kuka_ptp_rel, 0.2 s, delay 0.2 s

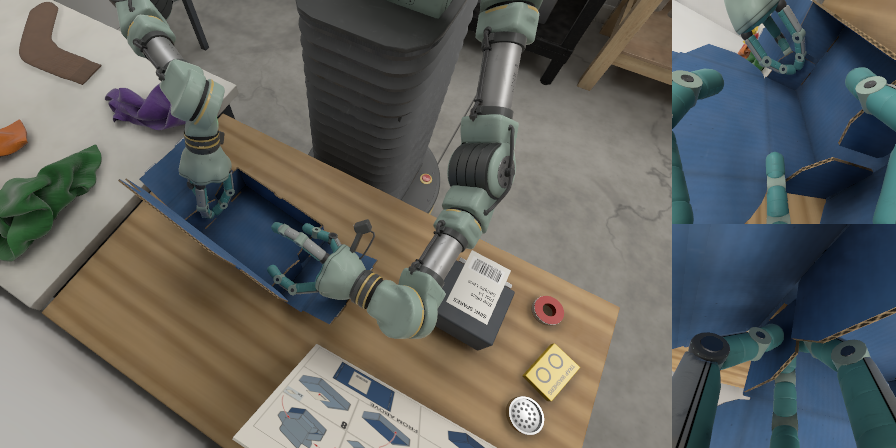R joints 75 28 -87 96 -151 91 137, 591 -106 47, 39 6 -92, 5 100 8, 4, tips 0 -9 145, 4 8 147, -10 7 147. L joints 52 22 -33 44 -94 107 116, 593 99 106, -6 -99 -15, -88 12 -47, 98, tips 0 59 147, 50 -29 147, -42 -34 147. Torso joints 325. Base. Camera 765 308 731, -36 -23 -90, -51 86 -1

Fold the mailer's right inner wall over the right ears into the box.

R: PTP_REL {A1 2.58, A2 2.22, A3 1.23, A4 -1.75, A5 6.53, A6 3.40, A7 -5.68}
R: GRIP(48.9)
R: SET_thumb({thumb_x 0.0, thumb_y -19.6, thumb_z 1.4})
R: SET_index({index_x 18.0, index_y 7.1, index_z 0.7})
R: SET_middle({middle_x -15.9, middle_y 8.3, middle_z -0.2})
L: PTP_REL {A1 0.03, A2 -0.03, A3 -0.03, A4 -0.08, A5 -0.01, A6 0.01, A7 -0.03}
L: GRIP(117.5)
L: SET_thumb({thumb_x 0.0, thumb_y -0.4, thumb_z -1.1})
L: SET_middle({middle_x -2.4, middle_y 1.3, middle_z -1.1})
